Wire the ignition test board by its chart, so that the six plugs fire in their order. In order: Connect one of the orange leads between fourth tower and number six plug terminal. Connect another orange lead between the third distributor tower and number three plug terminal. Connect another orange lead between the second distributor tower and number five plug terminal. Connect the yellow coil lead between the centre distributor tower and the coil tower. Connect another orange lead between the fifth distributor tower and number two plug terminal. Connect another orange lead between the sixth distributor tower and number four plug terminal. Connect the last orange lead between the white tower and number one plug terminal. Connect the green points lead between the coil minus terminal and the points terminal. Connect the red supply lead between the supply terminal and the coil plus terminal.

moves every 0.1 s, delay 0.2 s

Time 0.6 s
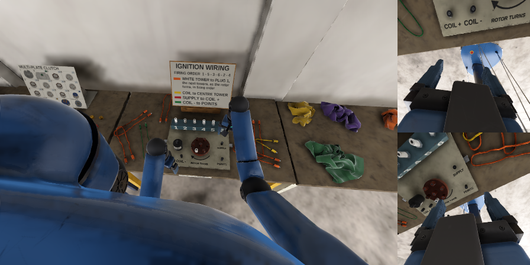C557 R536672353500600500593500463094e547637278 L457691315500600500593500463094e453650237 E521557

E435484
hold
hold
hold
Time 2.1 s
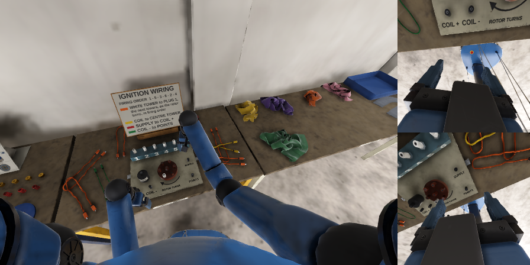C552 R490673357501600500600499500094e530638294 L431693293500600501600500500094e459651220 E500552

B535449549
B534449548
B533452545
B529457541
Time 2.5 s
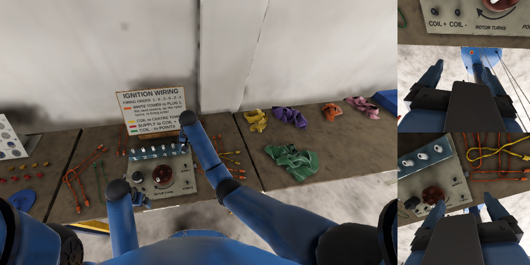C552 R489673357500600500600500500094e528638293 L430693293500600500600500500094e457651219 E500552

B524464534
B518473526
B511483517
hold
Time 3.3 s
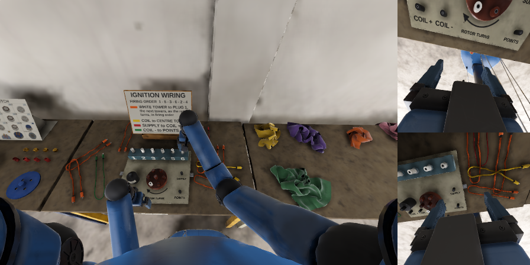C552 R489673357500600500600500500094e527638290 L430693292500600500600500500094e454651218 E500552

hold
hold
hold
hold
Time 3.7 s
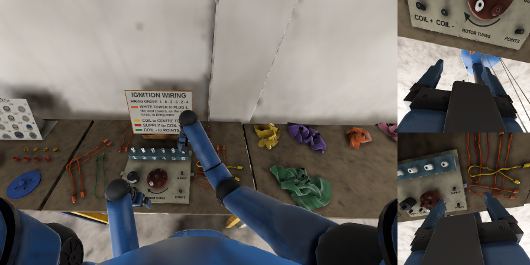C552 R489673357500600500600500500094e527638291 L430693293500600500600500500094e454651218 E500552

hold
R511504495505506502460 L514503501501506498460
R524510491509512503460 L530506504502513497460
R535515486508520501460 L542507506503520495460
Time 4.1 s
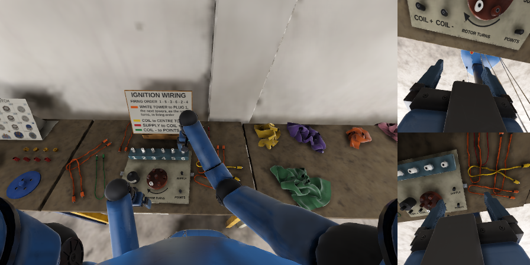C552 R490673357500600500600500500094e528638291 L430693293500600500600500500094e455651219 E500552

R541516483506526498460 L550508506504526492460
R541517481504530497460 L550509506505529490460
R539517482502532496470 L547509505506531490462
R537516483502532496500 L546508506507531489500
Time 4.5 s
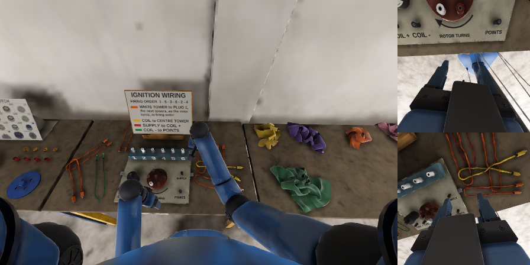C552 R505680350502599512594502466048e538649274 L449697295510599503594492466055e446650214 E500552

R536515484502532495500 L545507506506531488500
R535514484503531495500 L544507505506531488500
R536514484503531495500 L545507504507531488500
R536514483503532494500 L546507504507530487500
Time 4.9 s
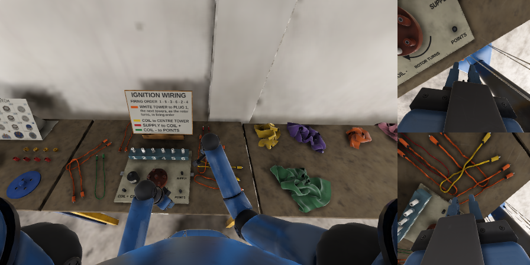C552 R520686343513598512571499430026e544652267 L467700297525597504570484431025e442651216 E500552

R536514482503532493500 L546507504507530487500
R537515482504531493500 L547507505508530486500
R538516481504530492500 L549507505507529485500
R541517479503530491500 L553507505507528485500
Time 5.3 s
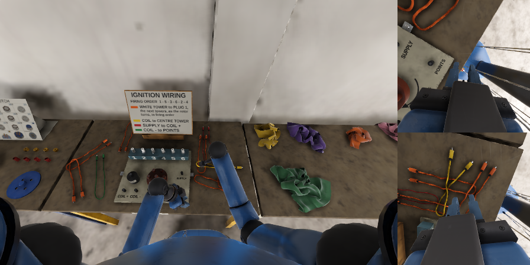C552 R536692336526596507530499405026e548654259 L487703299542591497529484406025e440653224 E500552

R542518478501529491500 L554507505507526485500
R537520480499525491500 L550507504505522487500
R530522484497520492500 L543506504504516490500
R518522490497512495500 L533505504503511493500
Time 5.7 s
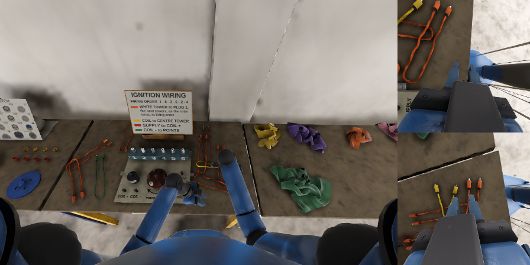C552 R556701326540591494480503402026e552655252 L512707300558579483480493402025e444655241 E500552

R506519496498504498500 L524504503502507495500
R500511498 L513501502
R500503499499500500500
hold
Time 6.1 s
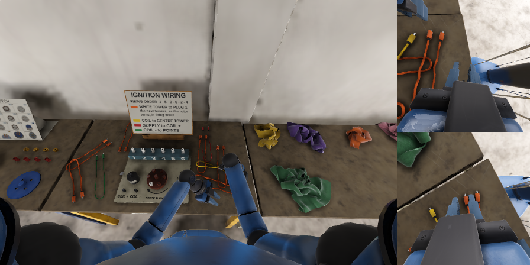C552 R562709322544588484465501406026e552655253 L525710301562575476466499406025e447656247 E500552

hold
R497515501501497502500
R495531501502495503500
R496536501501495503500
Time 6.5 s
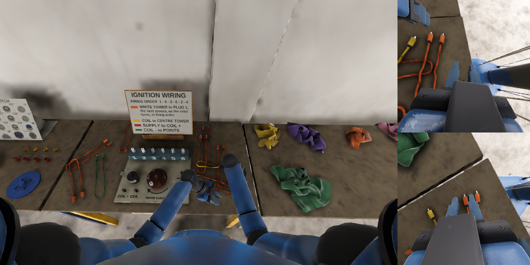C552 R562710322544588483465500406026e552655253 L526710302563574477465500406025e448656248 E500552

R497533501501496503500 L500500500
R497525501
R498517500
R499509500
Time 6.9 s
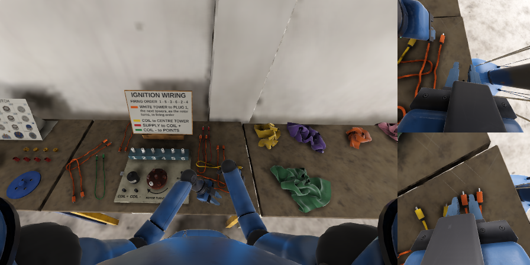C552 R560726322541590488472500404026e552655253 L526710302563574477465500406025e448656248 E500552

hold
hold
R500503500500500501500
hold
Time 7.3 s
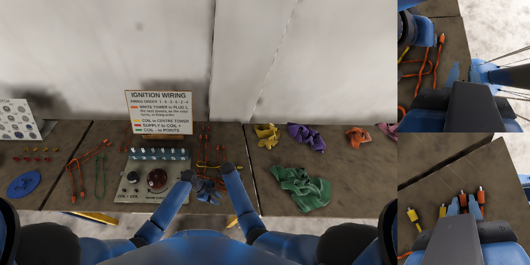C552 R560729323541590488472500404025e552655254 L526710302563574477465500406025e448656248 E500552

R500502500500500500474
hold
hold
hold
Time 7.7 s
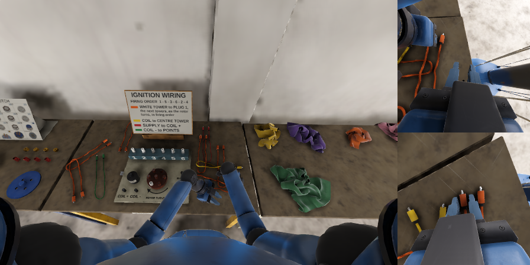C552 R560729323541590488472500404026e552655254 L526710302563574477465500406025e448656248 E500552

hold
hold
hold
hold
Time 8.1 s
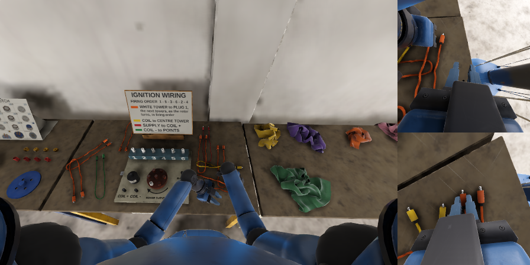C552 R560729323541590488472500404013e552655254 L526710302563574477465500406025e448656248 E500552

R502491504500500501500 L504488505
R504480510497500501500 L511479509
R507479522488500502500 L527484515
R510485533480500504500 L541494519500501500500
R510490534478500505500 L548499517
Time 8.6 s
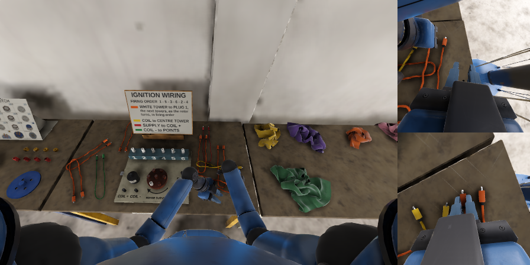C552 R561723326540590484472496404013e551654261 L529704305563574477466500406025e451655253 E500552

R509493531480500506500 L550501512
R507495525486500506500 L546504507
R505495519491500504500 L541508503
R503496510495500502500 L528513500
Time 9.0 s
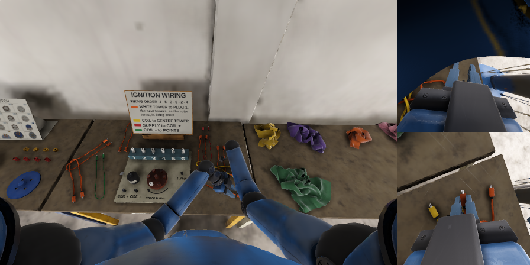C552 R565720339533584457474464410013e551642291 L550704310562574476464499407025e464651264 E500552

L513517500
L503515500
hold
hold
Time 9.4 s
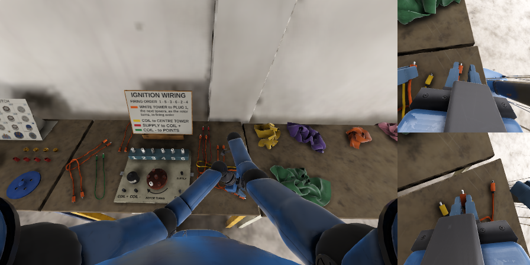C552 R566719344530582452475458413013e551637300 L560709311562574476464499407025e469649269 E500552

L499500500501500500500
hold
hold
hold
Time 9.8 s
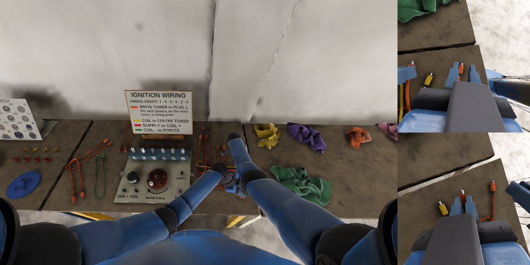C552 R567719343530582452475458413013e552637299 L561711311563574476465500406025e470649269 E500552

L503514499499502499500
L506528499499505499500
L506532500500504500500
L503530501500503500500
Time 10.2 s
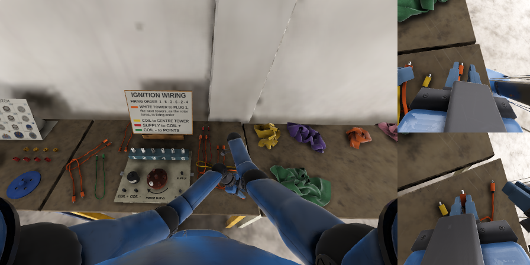C552 R567719344530582452475458413013e552637299 L562715311563574474462500407025e471648270 E500552

R500500500 L501524500
L500515500
L499508499
hold
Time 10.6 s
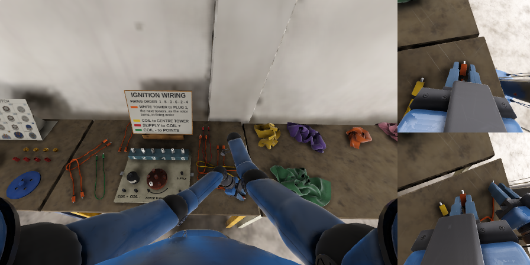C552 R566719343530582452475458413013e551637299 L563727311562573472459500409025e478643278 E500552

hold
hold
L499503499500500501476
hold
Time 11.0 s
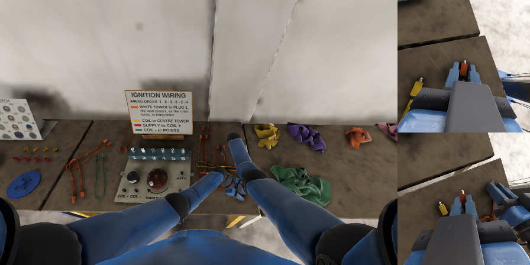C552 R566719344530582452475458413013e552637299 L563728311562573472459500409025e480642279 E500552

hold
hold
hold
hold
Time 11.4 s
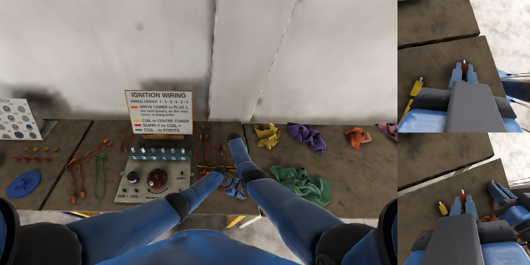C552 R567719344530582452475458413013e552637300 L563728312562573472459500409013e480642280 E500552

hold
hold
R500484501501500501500
R500470502503499501500
R498469505509498502500
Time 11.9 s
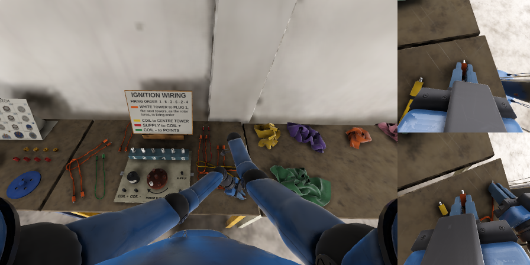C552 R567719344530582452475458413013e552637300 L563728311562573472459500409013e480642280 E500552

R495473509516496504500
R492475511518495505500 L500501499
R478477519515498510500 L500490499
R461480530510502516500 L500474499
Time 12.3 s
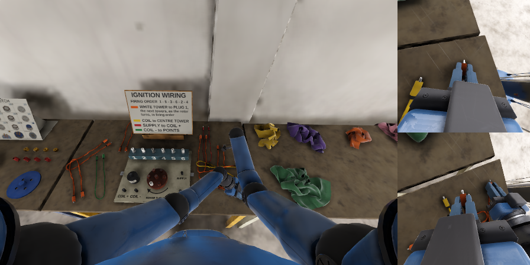C552 R565705347528591469480474405013e552647284 L563728311562573472459500409013e480642279 E500552

R447485532506503521500 L498458501
R439490527504504525500 L494449501501501501500
R436491524509505527500 L479452504505503503500
R437489522517507529500 L463461507509505506500
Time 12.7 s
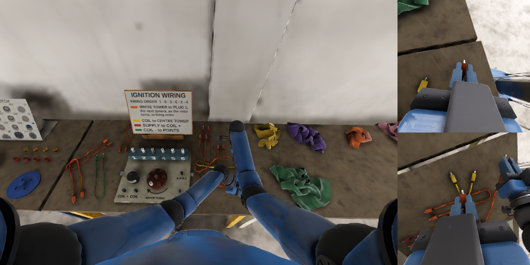C552 R546697358503598482483483403013e550643290 L562714311561574473459500409013e472647271 E500552

R437486519520509530500 L450476509513507509500
R438483518519511530500 L442489511516508512500
R437484517517512530500 L438497513518509514500
R435487516516513530500 L436499515519509517500
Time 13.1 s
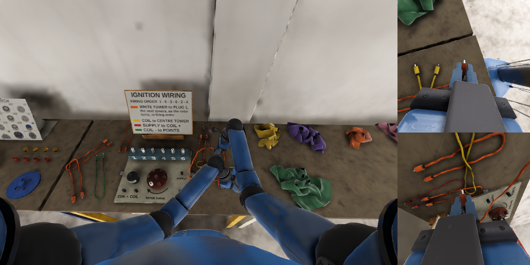C552 R519692368462592507477498403013e549646284 L545700315551584481451510413013e462652264 E500552

R434491514513514529500 L435499516520508519500
R436494512510513527500 L435498516521506521500
R445503509507511521500 L435497516520505523500
R456513507504509515500 L435496516520504524500
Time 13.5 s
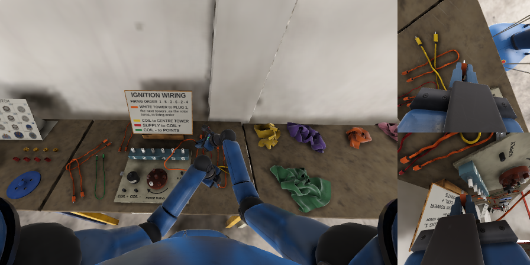C552 R491687375432565534458504409013e546650276 L517699321527596503437520425013e453655254 E500552

R473521504502505509500 L435495517519502525500
R490524501 L435493519518500526500
R499518500 L436492521517499525500
R501507500500501500500 L437491522516498524500
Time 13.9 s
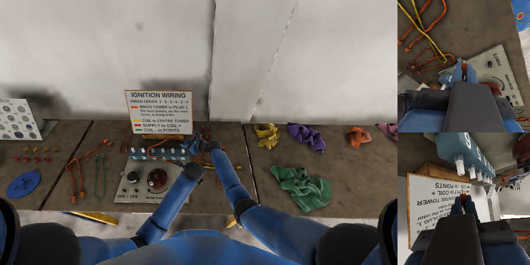C552 R475693378425549545449499414013e543649277 L489697329493595531427516433013e447656246 E500552

L437490522514497523500
L439492521512496521500
L447500518509496517500
L457510514506497512500
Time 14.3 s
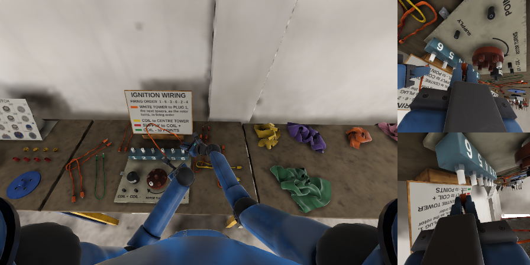C552 R475696378425548545448499415013e543649277 L465694337465581547425507434013e444655241 E500552

L473518509504498507500
L488523504
L497516501
L500506500
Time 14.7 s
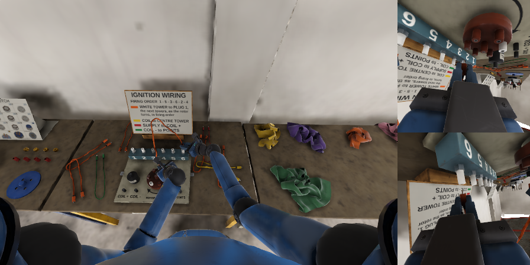C552 R475696378425549545448499415013e543649277 L446698344449568553428500431013e444655239 E500552

hold
L500500499
hold
R500501499 L500501500
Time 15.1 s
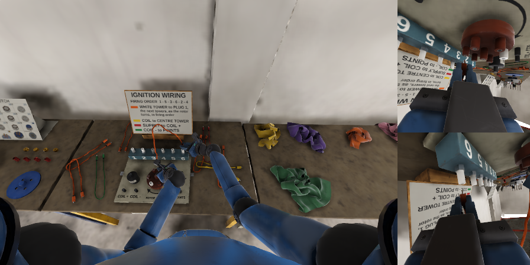C552 R475696378425549545448499415013e543649277 L446702344449567553428500431013e444655240 E500552

R499504498501499500500 L499503501
R498506497 L498505501
R498506499 L499505500
R499505500 L500504500
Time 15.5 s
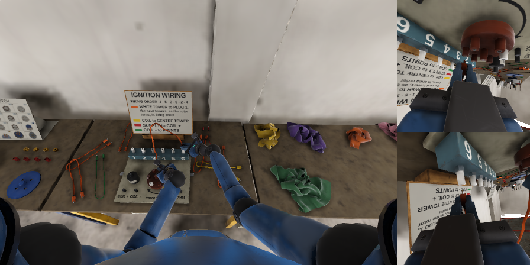C552 R475697377425548545448500414013e543649277 L445703344449568553428500431013e444655240 E500552

R500504500 L500504500
R500503500 L500504499
R500503499 L500504499
R500504499 L500504499
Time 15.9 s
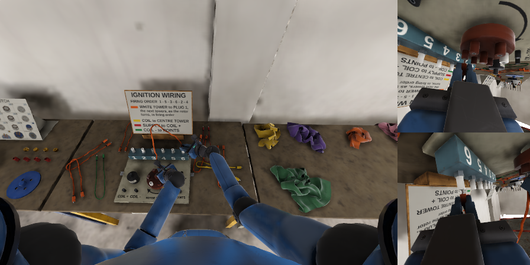C552 R474700377425548545449500414013e542648278 L445705344449568553428500431013e444655240 E500552

R500505499 L500504499
L500504499
R500504500 L500503499499500500500
hold
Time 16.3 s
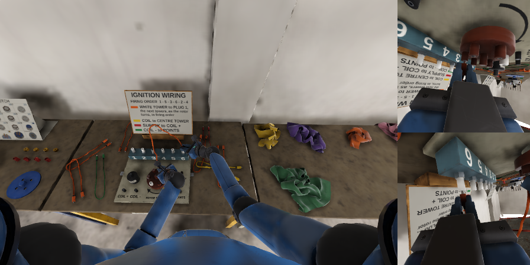C552 R474700377425548545449500414013e542648278 L445706344448567554428500431013e444655240 E500552

hold
R500506500 L500506499
R500509499 L500509499
R500511500 L500510499
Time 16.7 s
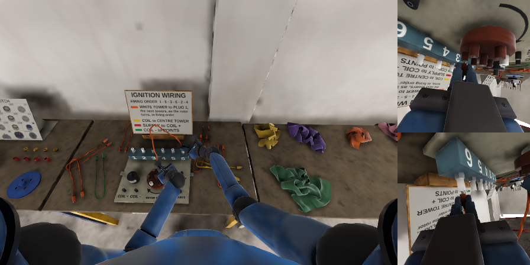C552 R474701377425548545449500414013e542648279 L445706345448566554428500431013e444655241 E500552

R500512500 L500511499
R500514500 L500512499
R499514500 L500511499
L500510499
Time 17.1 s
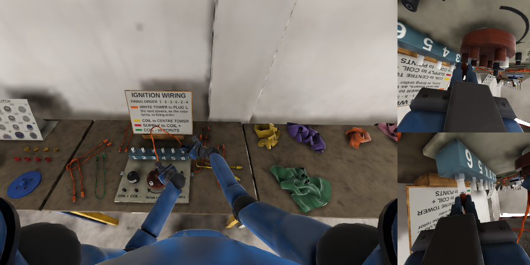C552 R474702378424546546448501414013e542648281 L445708345448565555428500431013e444656242 E500552

hold
hold
R499505500 L500505499
R500500500 L500500499
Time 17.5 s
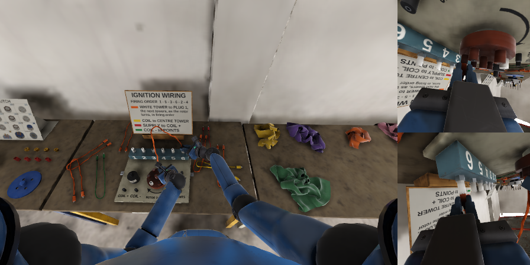C552 R474702378424546546448501414013e542648281 L445708346447565555428500431013e444656242 E500552

R499499500 L500498499
hold
R500498500
hold
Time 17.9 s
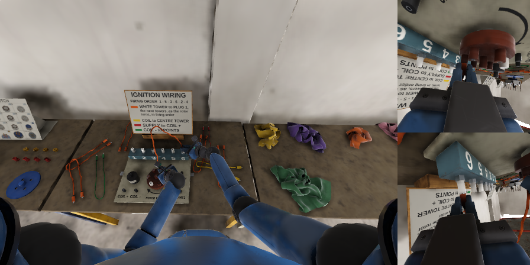C552 R474702376425548545449500414013e543648278 L445708344448567553428500431013e444655240 E500552

R500499500500500500510 L500498499500500500517
R500500500 L500500499
R500501500
L500501499
